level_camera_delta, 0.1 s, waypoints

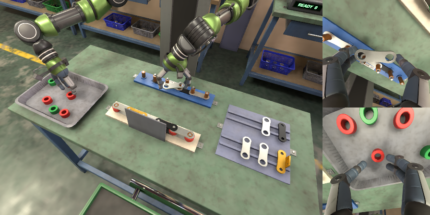R -387 541 528, 0 100 0, -82 0 57, 44, tips 0 -31 146, 12 30 147, -12 30 146. L 61 509 526, 2 100 0, -99 2 -10, 87, tips 0 52 146, 12 -50 147, -12 -53 146. Base. Camera 1439, 2 78 62, 100 -2 0

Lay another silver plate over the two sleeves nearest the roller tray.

R499500500500501500500t500499500i500500500m500500500 L430490570501539501486t500489500i500509500m500509500 B500500500
